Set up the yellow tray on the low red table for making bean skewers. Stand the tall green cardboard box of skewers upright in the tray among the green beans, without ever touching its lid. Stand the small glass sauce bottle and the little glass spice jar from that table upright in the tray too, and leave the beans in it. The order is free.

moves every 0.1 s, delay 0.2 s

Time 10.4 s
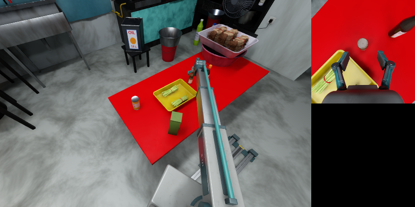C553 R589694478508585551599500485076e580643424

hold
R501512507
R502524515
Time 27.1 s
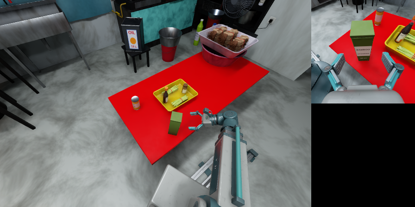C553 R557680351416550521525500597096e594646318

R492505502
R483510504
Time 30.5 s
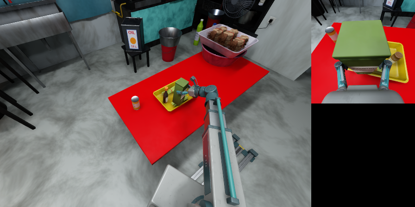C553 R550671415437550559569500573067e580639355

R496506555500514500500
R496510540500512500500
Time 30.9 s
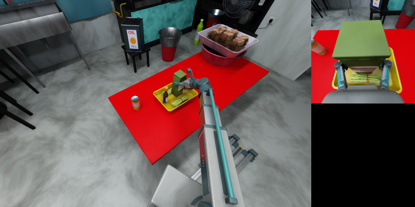C553 R549673436447550569579500561067e575640371

hold
hold
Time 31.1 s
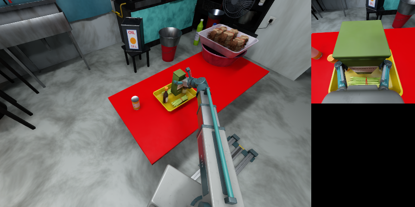C553 R548674440450550571582500557067e573642374

hold
R500511500
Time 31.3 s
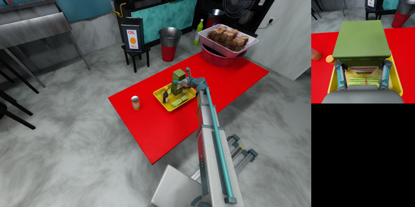C553 R548675440451550571582500557067e573642375

R500523500
R500535500
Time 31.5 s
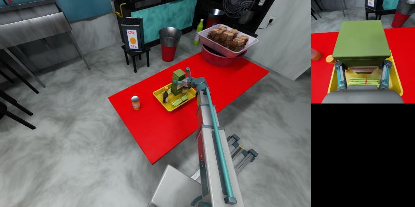C553 R548675440451550571583500556067e573642375

R500540499
R500535499
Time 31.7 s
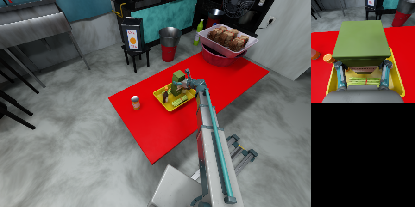C553 R548679440451550571582500557067e573645375

R500527499
R500516500
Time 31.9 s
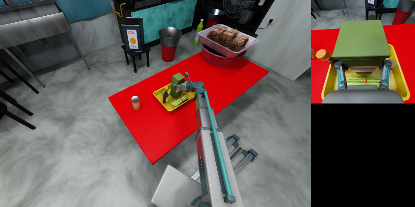C553 R548686440451550571582500557067e573651375

hold
hold
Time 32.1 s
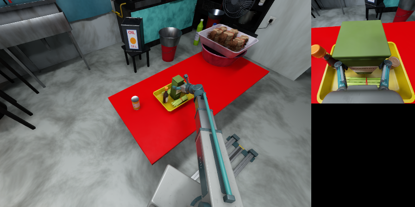C553 R548691440451550571583500556067e573655375

R500501500500500500500
hold
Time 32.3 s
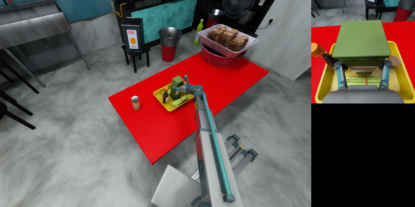C553 R548691440451550571582500557067e573657375

R500501500
R500500500
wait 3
R500500500500500500529
hold
hold
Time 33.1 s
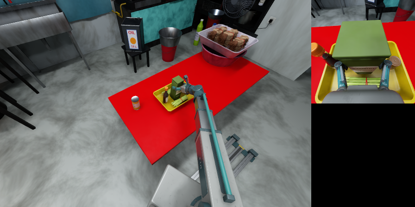C553 R548691440451550572582500557067e573657375

hold
hold
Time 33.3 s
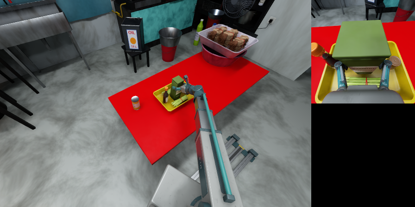C553 R548691440451550572582500557069e573657375

hold
hold
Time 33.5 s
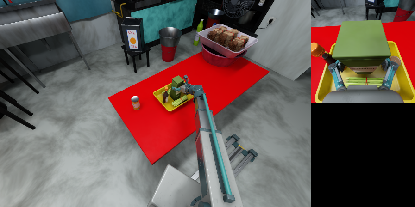C553 R548691440451550572582500557090e573657375

hold
R502498497
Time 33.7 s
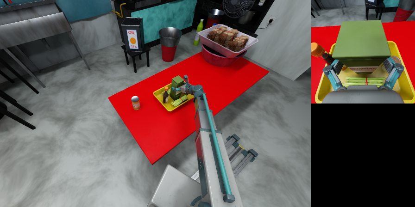C553 R548691440451550572582500557096e573657375

R508493489
R515485477
R521477465
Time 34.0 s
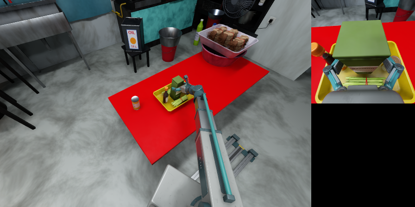C553 R549691439451550572582500557096e573657375

R526472458500499500500
R530469455
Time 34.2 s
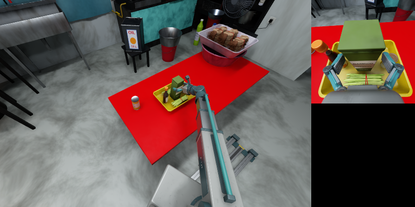C553 R551689435451550572582500557096e574655372

R531470458500500500500
R527474464
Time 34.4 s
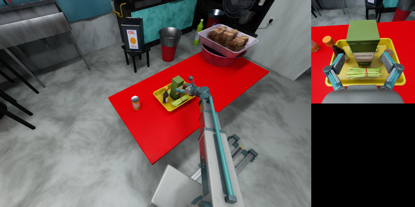C553 R556684428451550571582500557096e578651365

R520481474
R511490485
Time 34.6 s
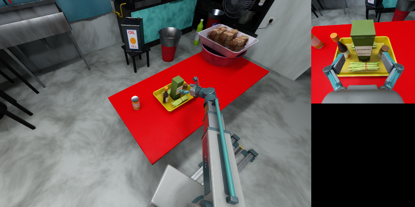C553 R561678421451550571582500557096e582647358

hold
hold
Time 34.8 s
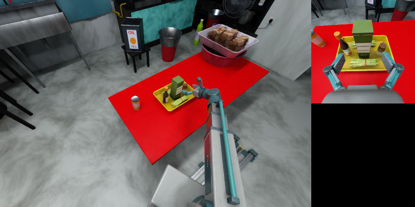C553 R564675417451550571582500557096e585643353

hold
hold
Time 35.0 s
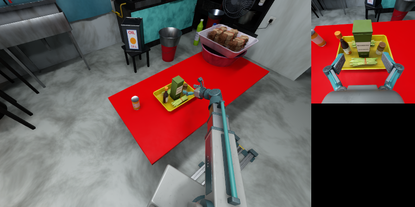C553 R565675416451550571582500557096e586642352

hold
hold
